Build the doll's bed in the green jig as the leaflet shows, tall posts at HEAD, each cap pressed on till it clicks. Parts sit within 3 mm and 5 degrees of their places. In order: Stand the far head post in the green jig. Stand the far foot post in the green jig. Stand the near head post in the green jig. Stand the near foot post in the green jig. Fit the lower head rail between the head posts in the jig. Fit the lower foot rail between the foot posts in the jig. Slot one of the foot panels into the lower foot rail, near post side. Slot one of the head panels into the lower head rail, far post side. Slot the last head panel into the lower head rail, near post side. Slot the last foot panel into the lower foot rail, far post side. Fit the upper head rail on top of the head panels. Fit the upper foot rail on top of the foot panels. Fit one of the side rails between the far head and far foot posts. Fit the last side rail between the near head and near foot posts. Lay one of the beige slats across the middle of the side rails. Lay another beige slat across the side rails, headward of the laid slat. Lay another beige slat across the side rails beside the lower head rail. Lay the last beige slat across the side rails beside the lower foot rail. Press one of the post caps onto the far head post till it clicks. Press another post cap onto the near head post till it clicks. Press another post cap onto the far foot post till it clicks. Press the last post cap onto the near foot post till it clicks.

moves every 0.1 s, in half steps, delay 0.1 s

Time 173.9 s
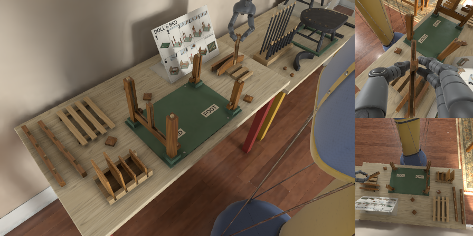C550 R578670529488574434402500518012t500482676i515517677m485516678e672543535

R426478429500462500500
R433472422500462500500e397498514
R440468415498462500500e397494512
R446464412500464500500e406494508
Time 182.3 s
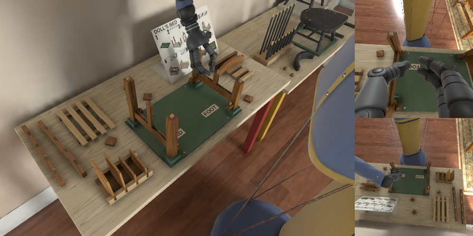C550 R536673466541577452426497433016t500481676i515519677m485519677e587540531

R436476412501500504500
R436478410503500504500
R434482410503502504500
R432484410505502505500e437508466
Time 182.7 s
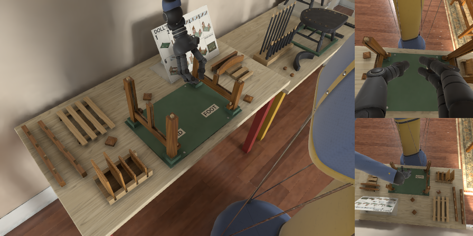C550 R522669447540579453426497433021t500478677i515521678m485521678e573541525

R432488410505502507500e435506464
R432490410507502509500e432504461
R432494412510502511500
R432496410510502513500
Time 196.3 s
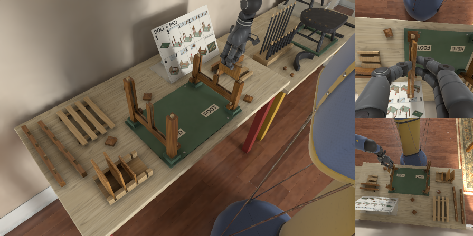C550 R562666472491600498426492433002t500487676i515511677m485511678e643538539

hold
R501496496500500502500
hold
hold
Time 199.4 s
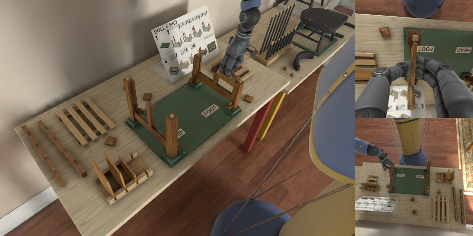C550 R562679472490599498427491433002t500487676i515511677m485511678e642543539

hold
hold
R502516498
R502536498
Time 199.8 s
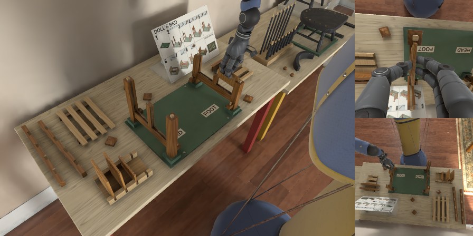C550 R562679472489599498427491433002t500487676i515511677m485511678e642543539

R500548498
R499546496
R499534496e506524499
R502518498e516524496
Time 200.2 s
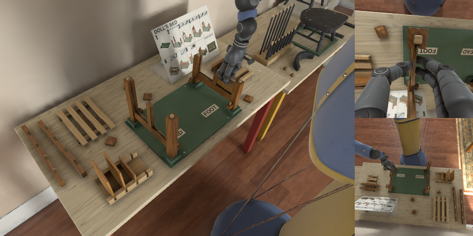C550 R562689472490599498426491433002t500487676i515511677m485511678e638548539

R502510498
R502508498
hold
hold
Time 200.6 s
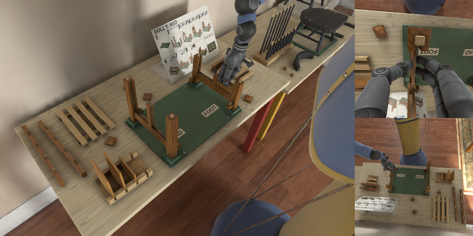C550 R562693472489599498426491433002t500487676i515511677m485511678e639551539

R500498498
hold
hold
hold
hold
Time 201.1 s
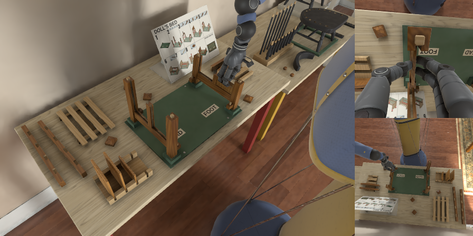C550 R562693472490599498426491433002t500487676i515511677m485511678e639551539

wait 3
Rt500515493i500489496m500487494
Rt500504498i500497499m500496498
Rt500499500i500501500m500501500
Rt500498500i500502500m500502500
Rt500497500i500503500m500503500
Rt500496500i500505500m500505500
Rt500495500i500505500m500505500
Rt500497500
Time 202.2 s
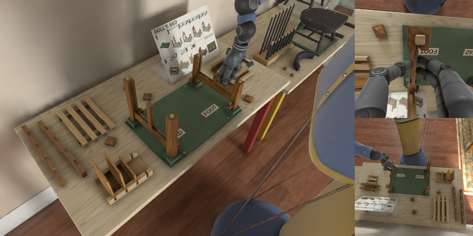C550 R562693472489599498426491433010t500483676i515515678m485515678e639551539

R501492496
R501474496
R497458492t500498500i500503500m500502500
R479448481
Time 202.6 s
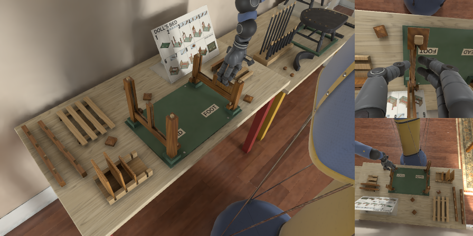C550 R562691472489599498427491433016t500480676i515519678m485519678e640550539

R455446466500500498500i500502500
R431450453e410484504
R420456444e387482497
R415458441
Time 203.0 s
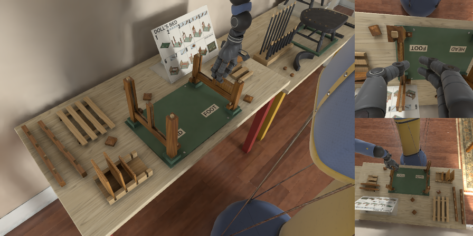C550 R551679464490599498426491433020t500478676i515521678m485521678e629547539

R417460438
R417464438
R417466438498502500500e391486472
R415468439
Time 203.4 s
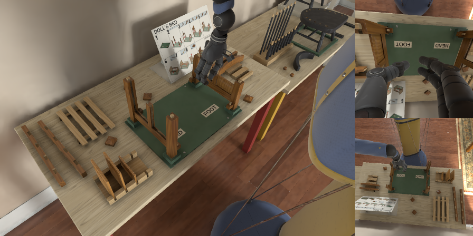C550 R533671451490599498426491433020t500478676i515521678m485521678e602545535

R415470437500500500500
R415472437
R415474437e404486458
R415476435500500500500e405486454
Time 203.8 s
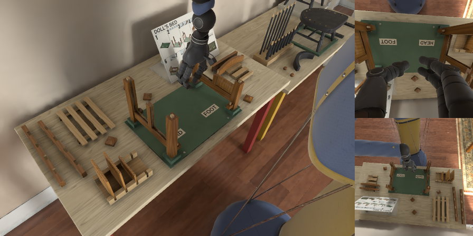C550 R514665438491600498426492433020t500478676i515521678m485521678e577542527

R416480432e411492453
R418484430498500500500e417496448
R418488428
R420494426
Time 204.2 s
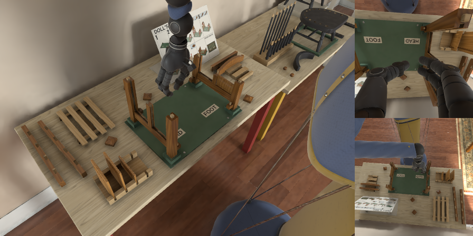C550 R498662425491600497426492433020t500478676i515521678m485521678e556539515

R420496426
R423504423500500500500e425508435
R427510421e426510429
R429516419e432518430
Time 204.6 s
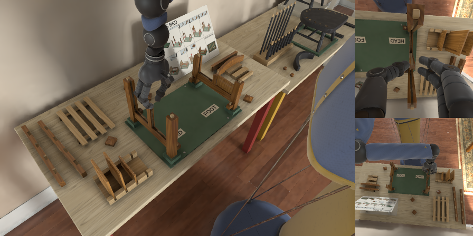C550 R480662409492600497426492434020t500478676i515521678m485521678e537540500

R433524418500502502500e438530429
R439530419e442532427
R443536419498500500500e446534424
R445540417498500500500e449540422
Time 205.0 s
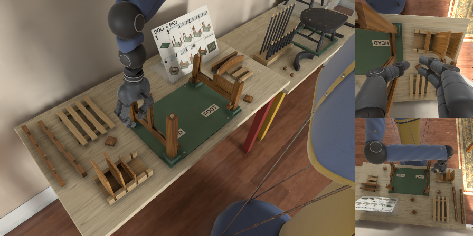C550 R464669389492600497425492434020t500478676i515521678m485521678e522545482

R445540417e453540419
R445542419e457542417
R448540424e461536418
R459538435498502500500e471530433
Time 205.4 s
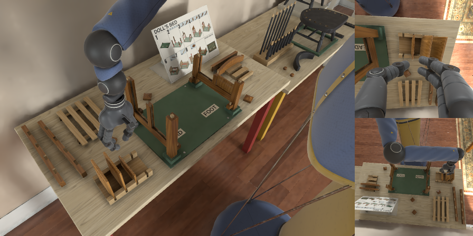C550 R452678372493600496425492434020t500478676i515521678m485521678e511553464

R469530450e481526450
R480524468e489526465
R489520481
R495514491
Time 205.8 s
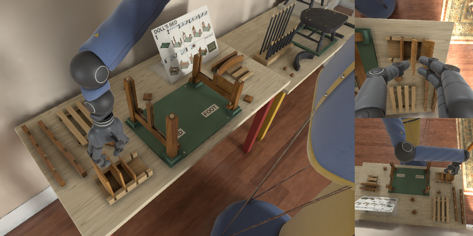C550 R446685362494600495424492435020t500478676i515521678m485521678e506558451

R497506496498500500500
hold
hold
hold
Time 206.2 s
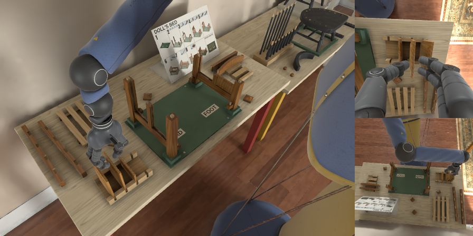C550 R445687361494600494425492435020t500478676i515521678m485521678e506560450

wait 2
R503518496
R505534495500502502500
R504536497
R500526498
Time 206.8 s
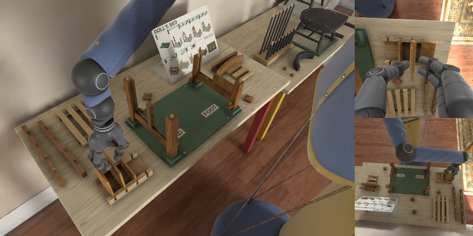C550 R446691361493600494424491435020t500478676i515521678m485521678e507563450

R501514496
hold
R502498498
Rt500503500i500496500m500495500
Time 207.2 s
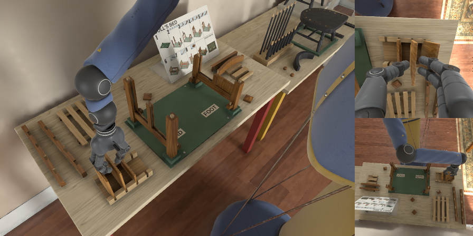C550 R446695361493600494424491436020t500478676i515521678m485521678e507566449

Rt500504500i500495500
Ri500495500m500495500
Rt500504501i500495500m500494500
Rt500504501i500495500m500494500
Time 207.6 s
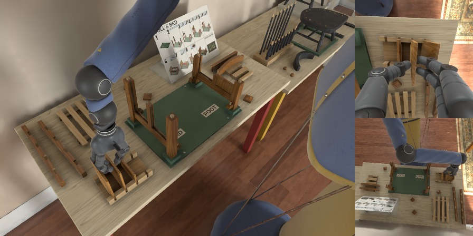C550 R446695361493600494424491436012t500482676i515516678m485516678e507566449

Rt500505500i500495500m500494500
Rt500503500i500495500m500499500
Rt500500499i500498500
Rt500510496i500494497m500492496
Rt500518491i500488494m500485493
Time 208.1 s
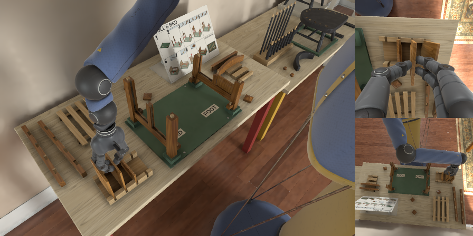C550 R446695361493600494424491436006t500484677i515512679m485512679e507566449

R502494498t500524488i500483492m500481491
R501480496
R499464496t500522489e494476499
R500456498
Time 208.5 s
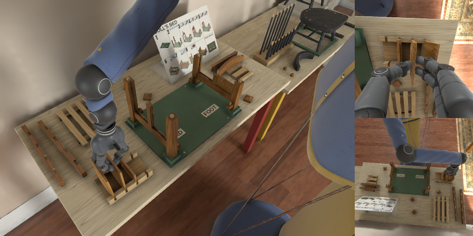C550 R446693361493600494424491436002t500486676i515511678m485511678e507565450

R502454500
R505448505
R508442515
R517430536
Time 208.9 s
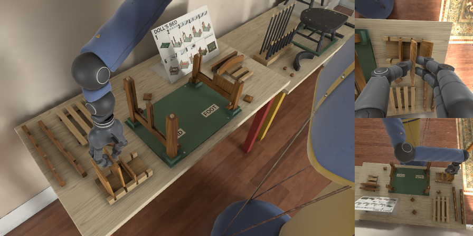C550 R446684362493600494424491436002t500486676i515511678m485511678e507559452

R527420555e522448562
R531418569e530442571
R532420572e533446570
R532422574502498498500e540450571
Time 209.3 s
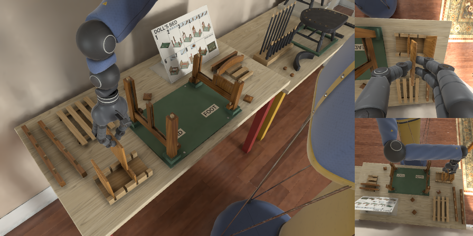C550 R450668373492600494424490436002t500486676i515511678m485511678e511548465

R528422575e541450567
R526424575500498498500
R526424577
R524424577500498498500e550450560
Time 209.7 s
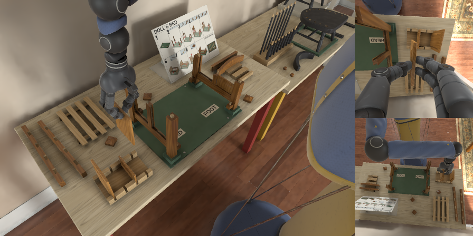C550 R456652390492600494425490435002t500486676i515511678m485511678e521537481

R524424577e552438556
R524426577502498498500e553416550
R522430574e552418544
R519438564500498500500e549418532
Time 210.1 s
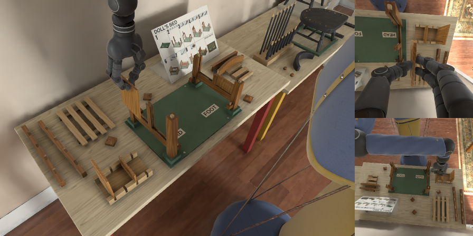C550 R461636408493600494426491434002t500486676i515511678m485511678e533522494

R517450556e546434528
R514462545500498498500e538464525
R511476535e527488521
R507488525e518494514
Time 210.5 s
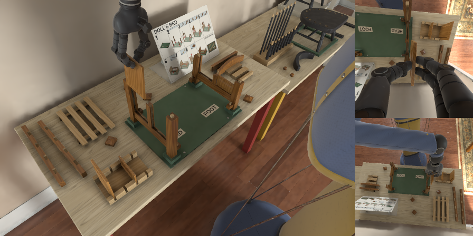C550 R465625421493600494427490433002t500486676i515511678m485511678e543508501

R506496515
R505500505
R502500500
hold
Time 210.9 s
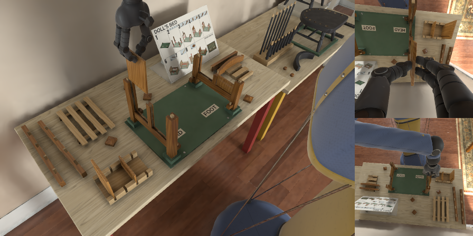C550 R466625426493600494427491433002t500486676i515511678m485511678e546507503

hold
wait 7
R501496494
hold
Ri500483492
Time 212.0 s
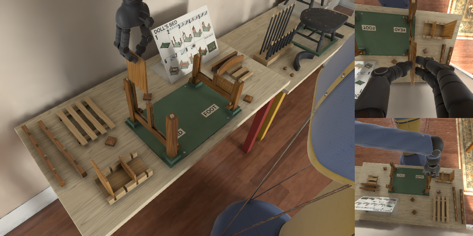C550 R466625426493600494427491433002t500486676i515511678m485511678e545507503

hold
hold
R500500498502498500500
R500504498502496500500
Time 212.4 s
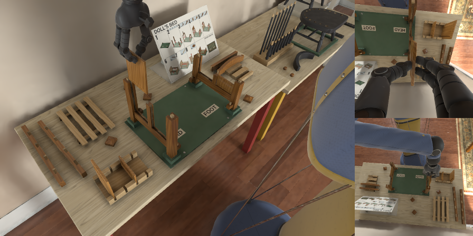C550 R466625425493600494427491432002t500486676i515511678m485511678e545507503

R499504496
hold
R500498498
hold
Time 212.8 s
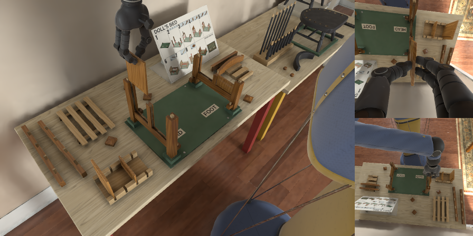C550 R465626425494600494428492431002t500486676i515511678m485511678e545508503

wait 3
R501498496
R504502497
R504506497
R502506498
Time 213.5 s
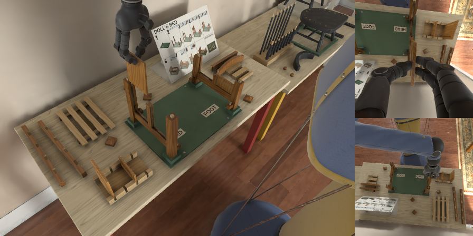C550 R465627426494600494428492431002t500486676i515511678m485511678e545508503

R502506498
R502506498
R502508498
R501508496
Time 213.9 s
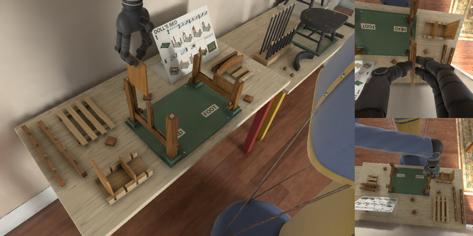C550 R466629426494600494428492431002t500486676i515511678m485511678e544510503

R501508496
R500506498
R500506498
R501508496
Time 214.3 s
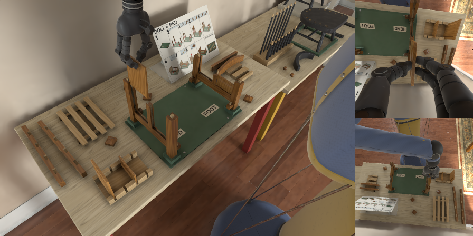C550 R465632426494600494428492431002t500486676i515511678m485511678e544512503

R501508496
R502506498t500521490i500482491m500482492
R502506498
R502506498
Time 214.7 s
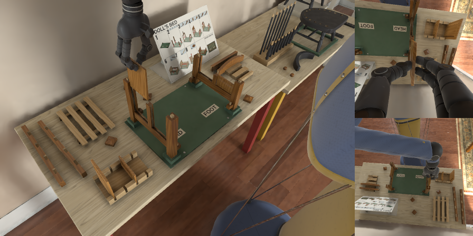C550 R465634426494600494428492431002t500486676i515511677m485511678e544513503

R499506496
R499508496
R501508496
R502508498
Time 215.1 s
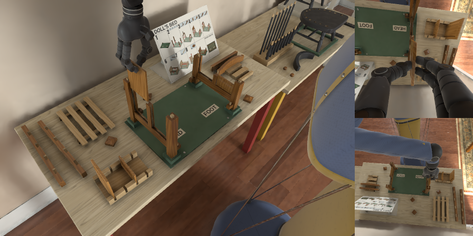C550 R465636426494600494428492431002t500486676i515510677m485511678e543515503

R502506498e498504498
R501506496
R501504496
hold
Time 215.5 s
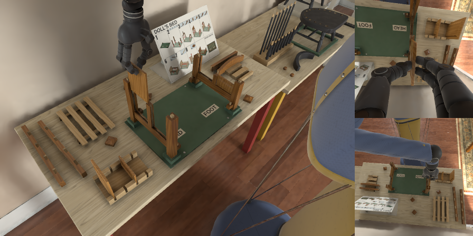C550 R465639426494600494428492431002t500486676i515510677m485511678e543515503

hold
hold
R501518496
R501544496
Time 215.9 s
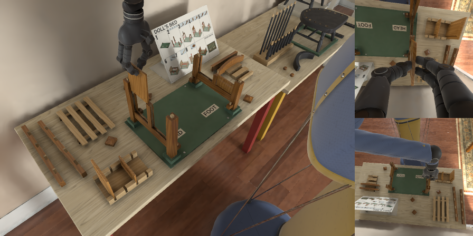C550 R465640426494600494428492431002t500486676i515510677m485511678e543516503

R502562498
R500568498e487542494
R502570498
R502568498
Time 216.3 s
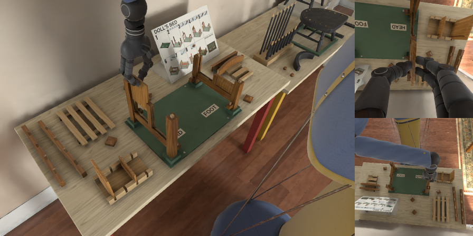C550 R465652426494600494428492431002t500486676i515510677m485511678e540524502

R504568499
R502562498e491542493
R501546496
R499528496
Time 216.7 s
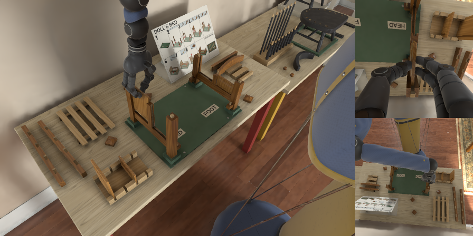C550 R465669426494600494428492431002t500486676i515510677m485510678e538533501

R503520496
R502510498
hold
hold
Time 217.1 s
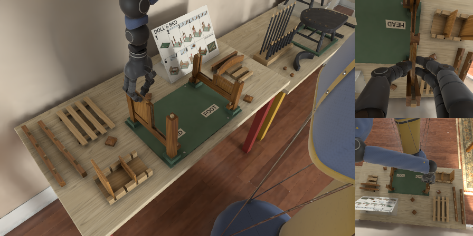C550 R466673426494600494428492431002t500486676i515510677m485511678e538537500

hold
Rt500516493i500486494m500487495
Rt500506498i500495498m500495498
Rt500499500i500501500m500501500
Rt500498500i500502500m500502500
Rt500497500i500503500m500503500
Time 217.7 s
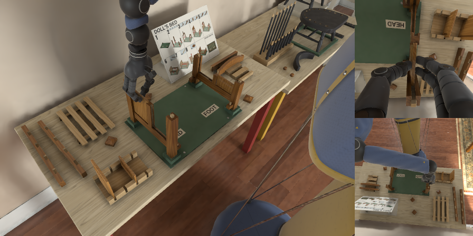C550 R466673426494600494428492431004t500485676i515512678m485512678e538537500

Rt500496500i500504500m500504500
Rt500495500i500505500m500506500
Rt500498500i500504500
Rt500499500
